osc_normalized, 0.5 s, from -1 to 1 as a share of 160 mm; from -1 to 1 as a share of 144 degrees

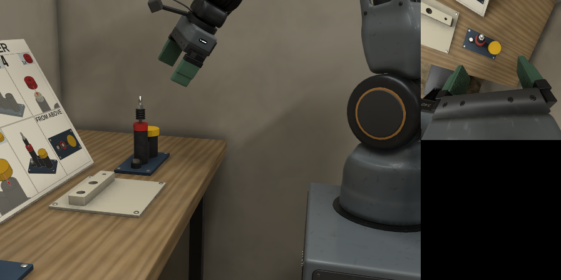R 477 -205 215, 52 2 -85, 53 -79 31, 94. Camera 186 741 318, 21 -94 -25, -97 -22 3

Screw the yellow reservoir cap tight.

done
